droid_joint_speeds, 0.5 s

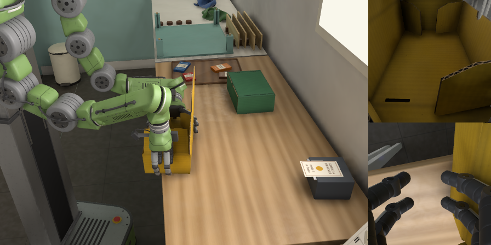R joints 3 -9 63 57 127 143 25, 518 -208 933, 2 5 -100, -13 99 4, 35, tips 18 -30 147, 18 21 146, -18 22 146, -18 -29 147. L joints 14 3 8 75 116 -116 32, 486 46 901, 14 -97 -22, -99 -15 -1, 126, tips 18 93 134, 18 -92 134, -18 -88 137, -18 88 137. Torso joints 756. Base. Camera 790 -1114 1711, -18 82 -55, 98 20 -3

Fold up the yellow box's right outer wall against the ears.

[0.00, 0.00, -0.01, 0.00, 0.00, -0.01, 0.00, 0.47, 0.000, 0.000, 0.000, 0.000, 0.016, -0.001, 0.000, 0.013, 0.000, 0.000, 0.000, 0.000, 0.00, 0.00, 0.00, -0.01, 0.00, 0.00, 0.00, 0.00, 0.000, 0.000, 0.000, 0.000, 0.000, 0.000, 0.000, 0.000, 0.000, 0.000, 0.000, 0.000, 0.001, 0.000, 0.000, 0.000]
